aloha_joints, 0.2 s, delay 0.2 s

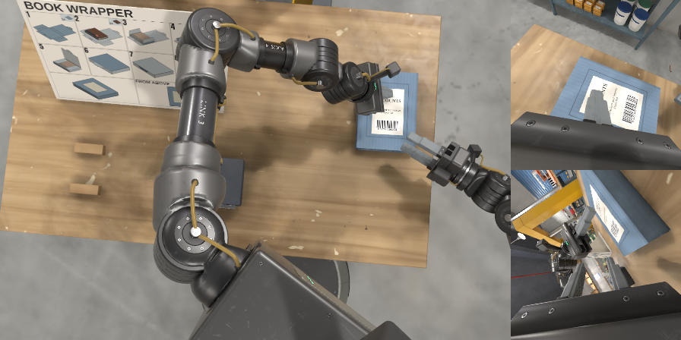R joints 47 25 -74 77 -29 32 -36, 506 24 105, -6 98 -17, -29 -18 -94, 39. L joints 66 37 -98 96 -25 -22 -98, 584 129 55, 45 -47 -76, -73 -68 -1, 0. Torso joints 864. Base. Camera 169 208 1270, 6 5 -100, 60 -80 0
[1.148, 0.650, -1.707, 1.680, -0.441, -0.390, -1.707, 0.00, 0.820, 0.445, -1.296, 1.343, -0.503, 0.566, -0.635, 0.36, 0.864, 0.000, 0.000, 0.000]

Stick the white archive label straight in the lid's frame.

[1.153, 0.654, -1.704, 1.698, -0.450, -0.401, -1.695, 0.00, 0.866, 0.546, -1.261, 1.405, -0.549, 0.618, -0.593, 0.36, 0.864, 0.000, 0.000, 0.001]
